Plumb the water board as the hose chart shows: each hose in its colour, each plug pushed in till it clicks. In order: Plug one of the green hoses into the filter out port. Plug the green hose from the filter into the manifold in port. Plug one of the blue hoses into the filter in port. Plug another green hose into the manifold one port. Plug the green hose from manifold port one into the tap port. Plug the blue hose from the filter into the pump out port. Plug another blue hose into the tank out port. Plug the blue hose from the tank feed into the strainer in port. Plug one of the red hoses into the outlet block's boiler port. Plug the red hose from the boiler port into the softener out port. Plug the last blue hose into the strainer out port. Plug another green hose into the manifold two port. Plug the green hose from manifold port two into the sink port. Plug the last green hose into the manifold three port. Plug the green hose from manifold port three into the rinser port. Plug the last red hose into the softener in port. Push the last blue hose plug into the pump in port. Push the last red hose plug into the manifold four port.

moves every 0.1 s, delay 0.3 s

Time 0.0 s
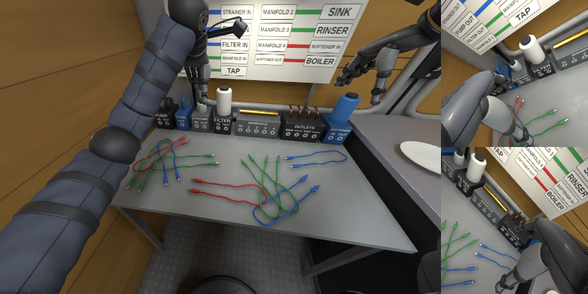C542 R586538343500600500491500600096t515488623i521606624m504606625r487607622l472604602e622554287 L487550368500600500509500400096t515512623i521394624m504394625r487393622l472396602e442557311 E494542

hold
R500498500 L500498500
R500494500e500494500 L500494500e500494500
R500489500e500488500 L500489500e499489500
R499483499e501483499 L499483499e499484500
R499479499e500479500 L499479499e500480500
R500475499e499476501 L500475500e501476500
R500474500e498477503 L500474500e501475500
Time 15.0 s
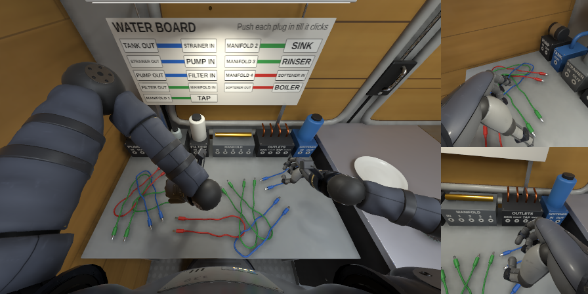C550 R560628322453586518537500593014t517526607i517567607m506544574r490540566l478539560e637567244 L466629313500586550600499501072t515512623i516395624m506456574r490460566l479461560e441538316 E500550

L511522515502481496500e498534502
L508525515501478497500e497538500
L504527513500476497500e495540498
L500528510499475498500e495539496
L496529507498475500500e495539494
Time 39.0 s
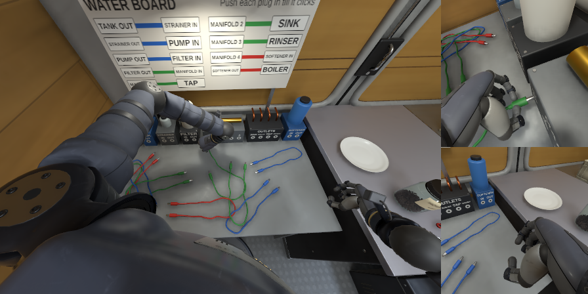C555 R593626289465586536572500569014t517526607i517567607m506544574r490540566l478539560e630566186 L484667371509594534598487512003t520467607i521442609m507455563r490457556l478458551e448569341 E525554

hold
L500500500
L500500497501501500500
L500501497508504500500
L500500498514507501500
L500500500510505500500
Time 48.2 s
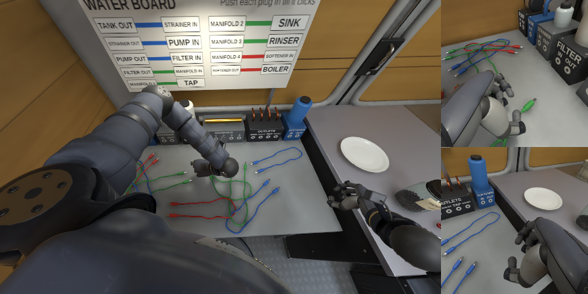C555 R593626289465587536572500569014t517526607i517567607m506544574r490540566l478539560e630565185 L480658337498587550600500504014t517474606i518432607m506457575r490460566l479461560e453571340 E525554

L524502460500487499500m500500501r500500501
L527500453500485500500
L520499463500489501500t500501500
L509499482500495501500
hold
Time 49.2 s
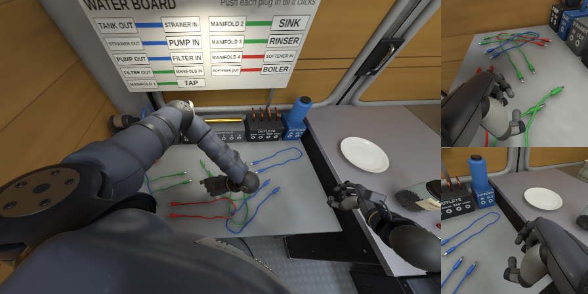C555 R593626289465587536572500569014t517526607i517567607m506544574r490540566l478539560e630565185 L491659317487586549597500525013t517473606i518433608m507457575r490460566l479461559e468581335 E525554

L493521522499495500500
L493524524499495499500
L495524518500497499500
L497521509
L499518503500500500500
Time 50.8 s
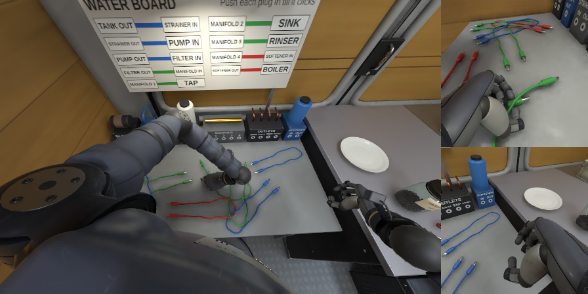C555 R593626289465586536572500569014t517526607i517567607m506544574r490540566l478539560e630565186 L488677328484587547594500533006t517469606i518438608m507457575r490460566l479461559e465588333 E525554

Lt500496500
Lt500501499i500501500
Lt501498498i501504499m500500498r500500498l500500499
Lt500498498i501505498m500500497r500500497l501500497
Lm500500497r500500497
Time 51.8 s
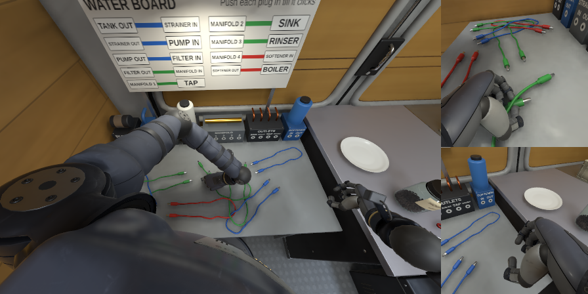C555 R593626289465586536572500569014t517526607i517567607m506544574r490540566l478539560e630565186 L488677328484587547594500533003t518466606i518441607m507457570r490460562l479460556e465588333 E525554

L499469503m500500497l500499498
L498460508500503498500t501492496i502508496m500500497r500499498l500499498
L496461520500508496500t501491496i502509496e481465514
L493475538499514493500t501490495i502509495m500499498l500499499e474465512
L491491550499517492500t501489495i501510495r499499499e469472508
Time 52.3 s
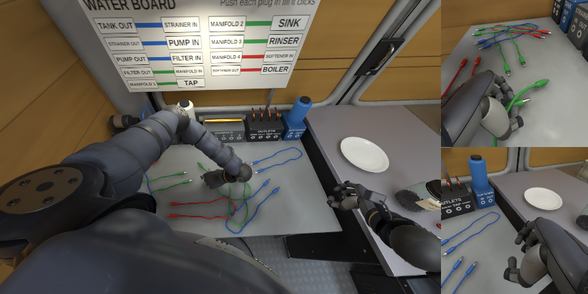C555 R593626289465586536572500569014t517526607i517567607m506544574r490540566l478539560e630565186 L488669329484587547594500533003t518466606i518441608m507457566r491460558l479460553e463583335 E525554

L492503550498515493500t501488494i501511494m500499499
L494510546498510495500t501487493i502512493r499499499
L496514540499506497500t501486492i503513492r500498499
L498515534499503499500
L499515528499501500500
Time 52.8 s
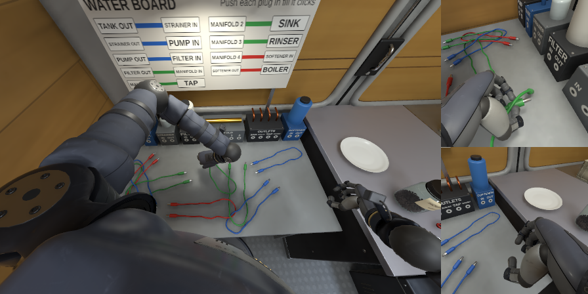C555 R593627289465587536572500569014t517526607i517567607m506544574r490540566l478539560e630566186 L485660352507589546599488508003t518466607i518441608m507455563r490459557l478458551e447567340 E525554

L499512521499500500500
L499506510
hold
hold
hold
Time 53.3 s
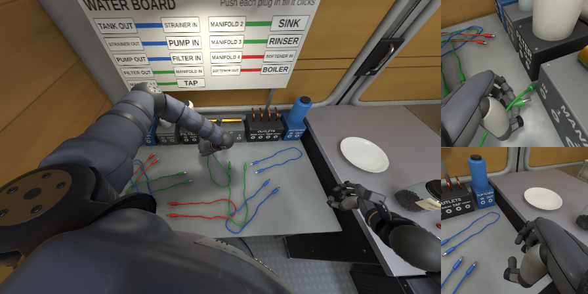C555 R593627289465587536572500569014t517526607i517567607m506544574r490540566l478539560e630566186 L484667367510590543599486505003t518466607i518441608m507455563r490457556l478458551e447569340 E525554

hold
hold
hold
L500491492
L499482483
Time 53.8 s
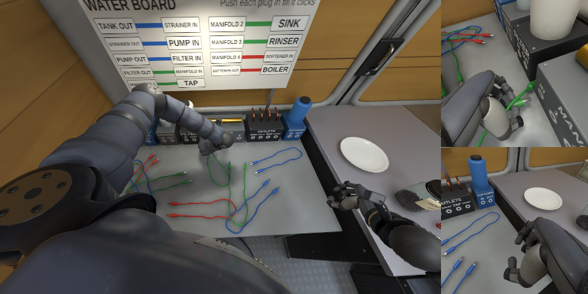C555 R593627289465586536572500569014t517526607i517567607m506544574r490540566l478539560e630566186 L484667367511589543599486504003t518466607i518441608m507455563r490457556l478458551e447570340 E525554

L494479474501500501500
L488482468502500504500
L479491465503500507500
L474501466504499508500e500505499
L476506474504499507500
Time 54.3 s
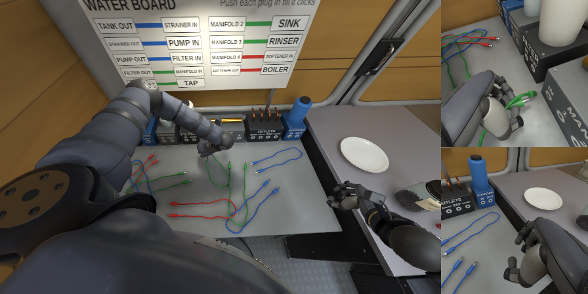C555 R593627289465586536572500569014t517526607i517567607m506544574r490540566l478539560e630566186 L483661361510589544599487504003t518466607i518441608m507455563r490457556l478458551e444566340 E525554

L482506482502500506500
L491503491
L498501497500500501500
hold
hold
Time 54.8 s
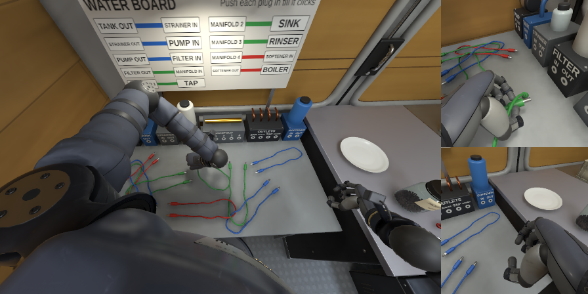C555 R593627289465587536572500569014t517526607i517567607m506544574r490540566l478539560e630566186 L471660345499587549600499504003t518466607i518441608m507455563r490457556l478458551e443568340 E525554

hold
hold
L500507500
L500515500
L500518500
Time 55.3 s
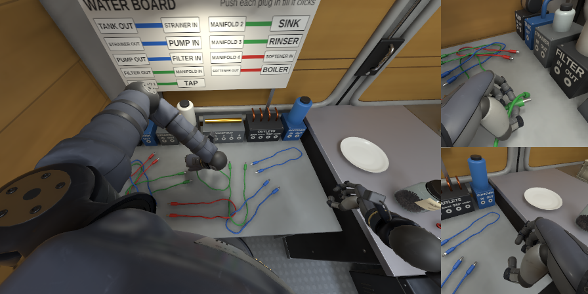C555 R593627289465587536572500569014t517526607i517567607m506544574r490540566l478539560e630566186 L470660345498587549600500504003t518466607i518441608m507455563r490457556l478458551e443569340 E525554

L500518500
L500518500
L500518499e501515496
L500516499e496518494
L499514500e497515495
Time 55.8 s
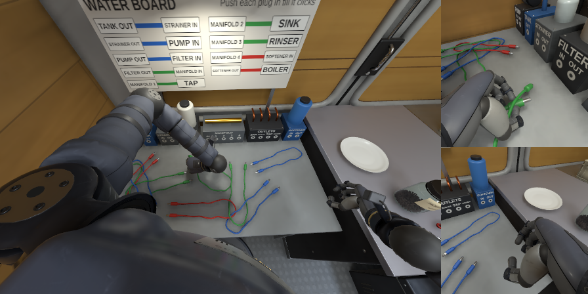C555 R593627289465587536572500569014t517526607i517567607m506544574r490540566l478539560e630566186 L470669345498587549600500504003t518466607i518441608m507455563r490457556l478458551e446575339 E525554

L499509500
hold
hold
hold
hold
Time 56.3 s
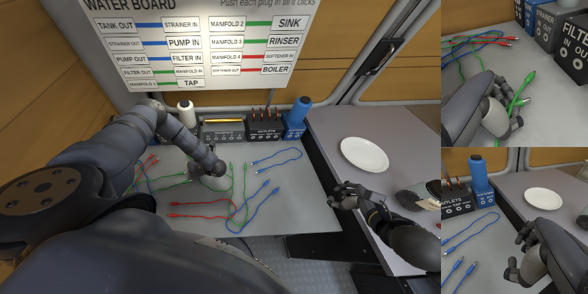C555 R593626289465587536572500569014t517526607i517567607m506544574r490540566l478539560e630565186 L470676345498587549600500504003t518466607i518441608m507455563r490457556l478458551e445580337 E525554

hold
Lt501489494i502510494m500500501r500500501
Lt500499499i500499498m500501505r500500503l500500503
Lt498510501i498487500m500502508r500502507l501502506
Lt498513501i498484500m500500506r500502508l501502507
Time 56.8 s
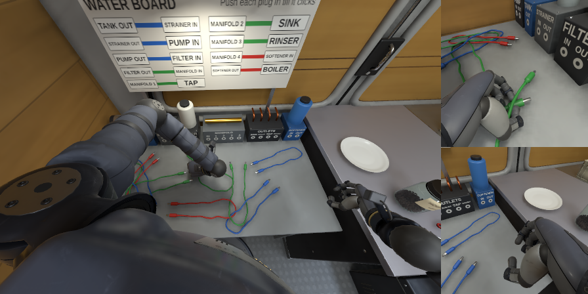C555 R593626289465587536572500569014t517526607i517567607m506544574r490540566l478539560e630565186 L470676345498587549600500504003t518466607i518441608m507455563r490457556l478458551e445580337 E525554

Lt499513501i498486501m499500506
Lt500508500i499494500r500501503l500501502
Lt500503499m500500503l500500501
Ll500500501
hold
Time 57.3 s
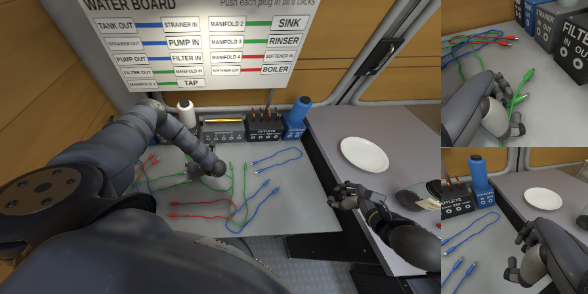C555 R593626289465587536572500569014t517526607i517567607m506544574r490540566l478539560e630565186 L470676345498587549600500504022t516478607i516426608m506457571r490459565l479461558e445580337 E525554

hold
L500499500
Li500501500
L500493500
L500483499t500499500
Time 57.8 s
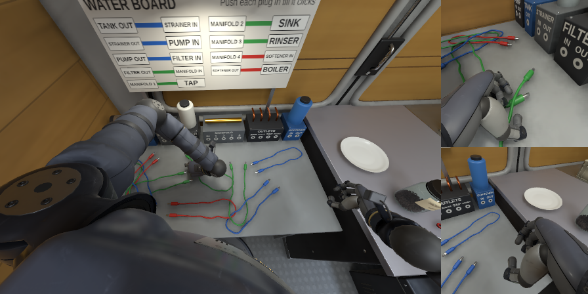C555 R593626289465586536572500569014t517526607i517567607m506544574r490540566l478539560e630565186 L470676345498587549600500504026t516481607i516425608m506457574r490460566l479461560e445580337 E525554

L500475493i500501500
L500470486t501496499i501505499m500500499r500500499l500500499
L500472483t501497500i501504500m499500500r500500501l500501500
L500478484t501497500i501505500m499500500r500500501l500501500
L500487489t500498500i500504500m500500501l500500501
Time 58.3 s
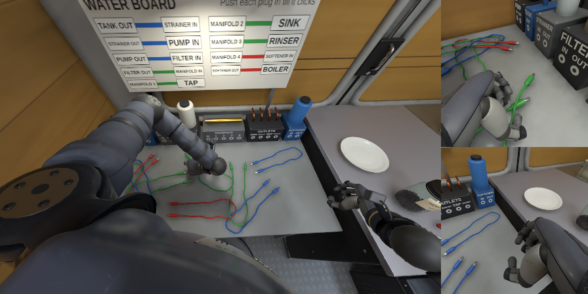C555 R593626289465586536572500569014t517526607i517567607m506544574r490540566l478539560e630565185 L470669343498587549600500504025t516481607i516426608m506457574r490460566l479461560e443576338 E525554

Lt500497500
Lt500497500i500501500
Lt500499500i500502500m500500499r500500499l500500499
Lt500501500i500500501m500500499
L499500501501498500500t500498499i500503499
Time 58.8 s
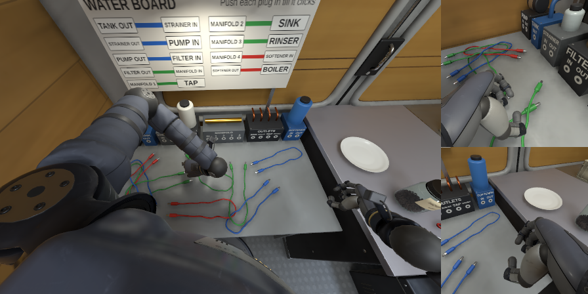C555 R593626289465586536572500569014t517526607i517567607m506544574r490540566l478539560e630565186 L470659337498587549600499504017t517476606i517432607m506457574r490460566l478461560e441572339 E525554

L497500506501493501500t500498500i500499500m500500501l501500500
L494501514501486501500t500499500i500499500
L490502520501477501500r500500501
L487501523501471501500
L487500522500469500500
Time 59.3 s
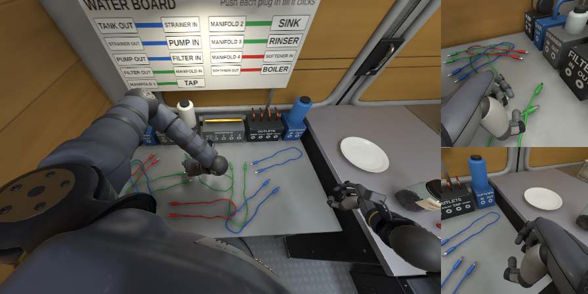C555 R593626289465586536572500569014t517526607i517567607m506544574r490540566l478539560e630565186 L469659339494586550599500512013t517473606i517433607m506457574r490460566l479461559e441573339 E525554

L488499518499471499500
L491498513499477498500
L494498507500486499500
L497499503500494500500
hold
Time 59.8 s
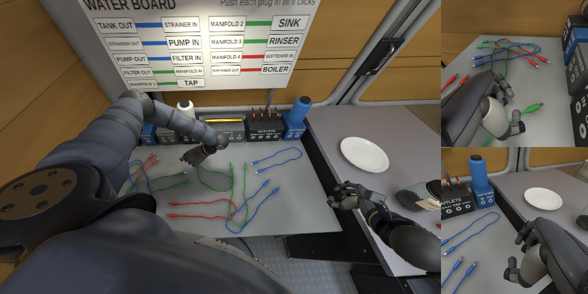C555 R593626289465587536572500569014t517526607i517567607m506544574r490540566l478539560e630565185 L461659350468587539577500564014t517474606i517433608m506457575r490460566l479461559e436574338 E525554

hold
L496509504500502499500
L492519509500503499500
L490525511501504500500
L491526510501504500500
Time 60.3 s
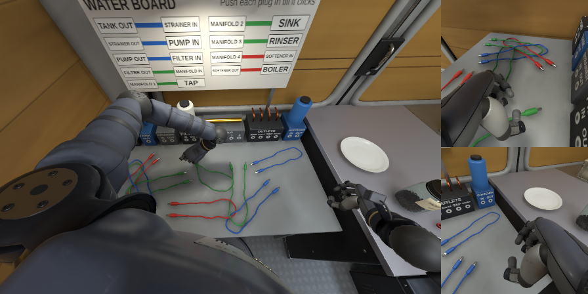C555 R593626289465586536572500569014t517526607i517567607m506544574r490540566l478539560e630565186 L460659351466587537574500567014t517474606i517433608m506457575r490460566l479461559e436574338 E525554

L494523506
L497519502
L499516500
L500513500
L500508500
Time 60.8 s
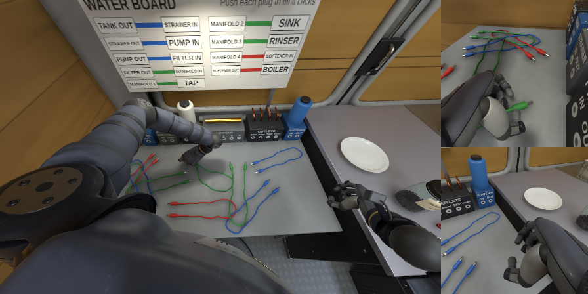C555 R593626289465587536572500569014t517526607i517567607m506544574r490540566l478539560e630565185 L456672356468586539577500564014t517474606i517433608m506457575r490460566l479461559e437580336 E525554

hold
hold
Lt500496500i500504500
Lt501495500i501505500
Li501505500
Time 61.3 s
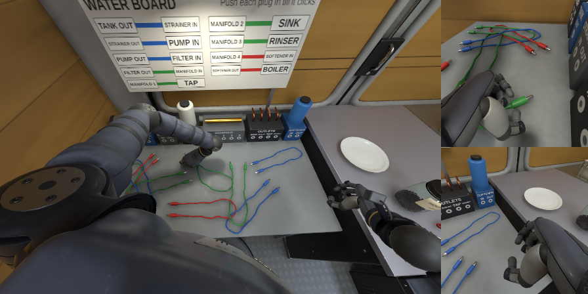C555 R593626289465587536572500569014t517526607i517567607m506544574r490540566l478539560e630565186 L456677356469587539577499563014t517474606i517433608m506457575r490460566l479461559e439583335 E525554

Li500505500
Lt500499500i500505500
Lt500498500i501505500
Lt500497500i501505500
Lt500496500i500501500
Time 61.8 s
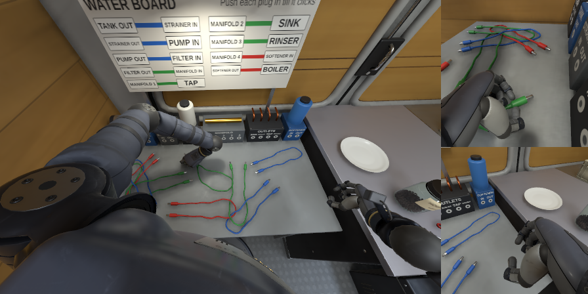C555 R593626289465586536572500569014t517526607i517567607m506544574r490540566l478539560e630565186 L456677356469587539577499563006t518469606i518439608m506457575r490460566l479461559e439583335 E525554

Lt500497499i500504498m500500499r500500499
Lt500494497i501508496m500500497r500500497l500500498
Lt501491495i502511494
Lt501490495m500500497r500500497l501500497
Lt501493496i502508496m500500497r500500497
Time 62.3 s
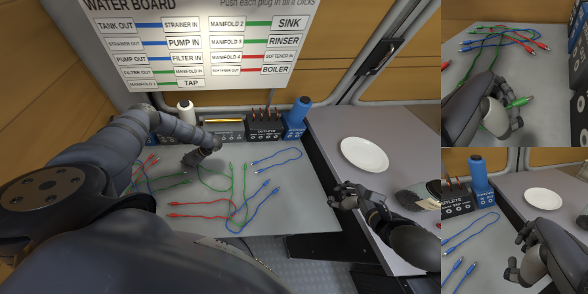C555 R593626289465586536572500569014t517526607i517567607m506544574r490540566l478539560e630565186 L456677356469587539577499563003t518467607i518442608m506457574r490460566l479461559e439583335 E525554

Lt500495498i501506498m500500497r500500497l501500497
Li501506497m500500497r500500497
Lm500500497r500500497l500500498
Lt500494497m500500497l500499498
L500499500t501492496i502508495m500500497r499499498
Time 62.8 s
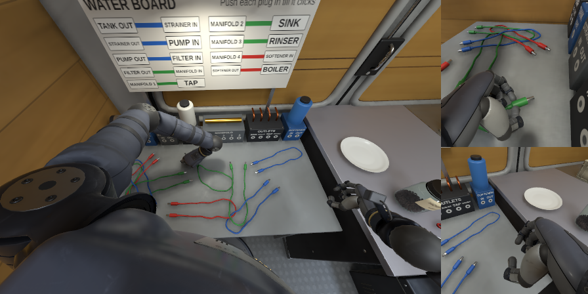C555 R593626289465586536572500569014t517526607i517567607m506544574r490540566l478539560e630565186 L456677356469586539577499563003t518467607i519442609m506457569r491460561l480461555e439583335 E525554

L500488500t501489494i502511493l500499499
L500475500500501500500t501493496i501508495m500499498r500499498l500499499
L501464499500503499500t501494497i501507496
L502459497500507498500t501493497i502508496m500499499r500499499l500499499
L505467494501515497500t501493496m500499499r499498499
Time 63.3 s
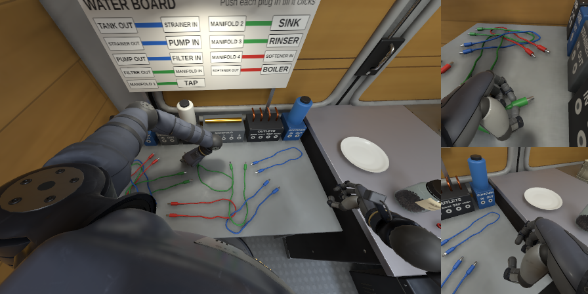C555 R593626289465587536572500569014t517526607i517567607m506544574r490540566l478539560e630565185 L456673356469587539578499563003t517467607i518442609m506456565r490460558l479460552e438582335 E525554

L508480492501522496500t501491495i502509495
L510491491501525495500t501493496i501508495
L510499494500526494500i500507496r500499499
L509507503499525495500e493494499
L507512513499521495500e497494500
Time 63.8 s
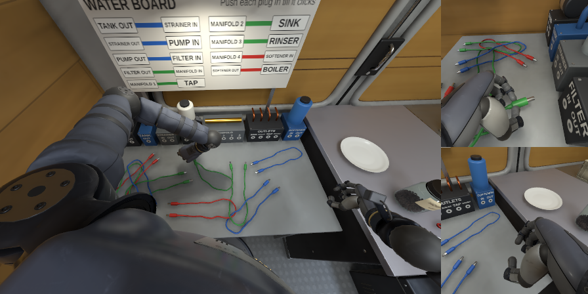C555 R593626289465586536572500569014t517526607i517567607m506544574r490540566l478539560e630565186 L460657353489587547593492535003t518467607i519442609m506455563r490458556l478458551e428569337 E525554

L504516522498513497500i502508495e499498500
L501517528498506499500t501491496i502509495
L500515527498503499500t501490495i502511494
L499511521t501489494i502512493
L499506511t501487493i503513492
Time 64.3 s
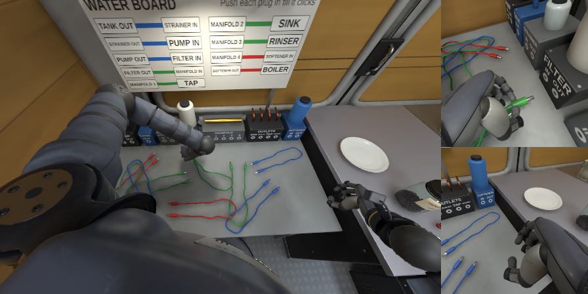C555 R593627289465587536572500569014t517526607i517567607m506544574r490540566l478539560e630566186 L464664361510589545599486505003t518467607i519442609m506455563r490457556l478458551e426569337 E525554

Lt501488494i503512493
L500500500t501490495i502511494
Lt500494497i500507496
hold
Lt501493496
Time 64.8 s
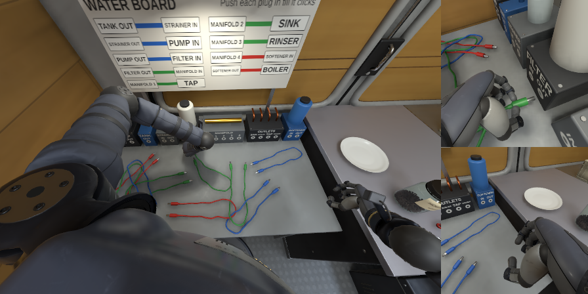C555 R593627289465587536572500569014t517526607i517567607m506544574r490540566l478539560e630566186 L464667367511589544599486504003t518467607i522443609m506455563r490457556l478458551e428570337 E525554

hold
hold
hold
hold
hold
